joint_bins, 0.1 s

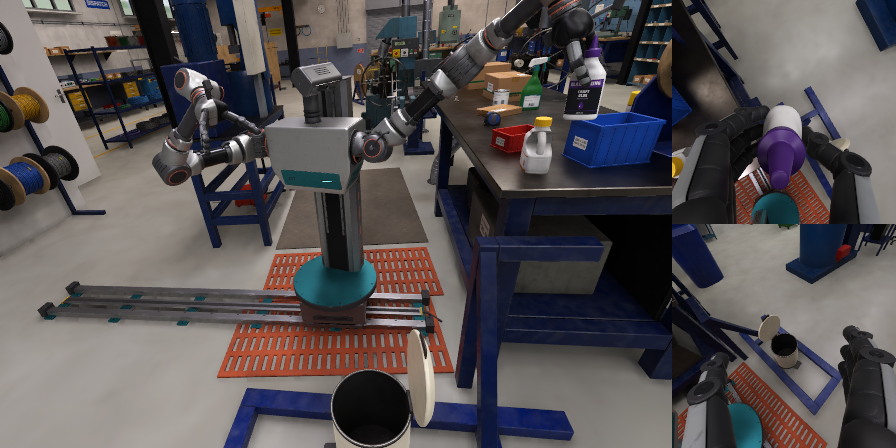R joints 87 25 -34 122 87 -89 122, 507 -17 1115, 35 75 -56, 89 -45 -4, 126, tips 0 -75 145, 23 74 147, 0 74 147, -23 74 147. L joints 18 135 -15 44 -73 98 -72, 254 818 1204, 15 45 -88, 95 -31 0, 35, tips 0 25 144, 23 -24 146, 0 -27 147, -23 -25 146. Torso joints 445. Base. Camera 1225 615 1327, -79 -37 -49, -39 92 -8

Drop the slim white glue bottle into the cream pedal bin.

128 128 128 128 128 128 129 255 128 128 128 128 128 128 128 128 128 128 128 128 129 128 128 128 128 128 128 41 128 128 128 128 128 128 128 128 128 128 128 128 128 130 124 116
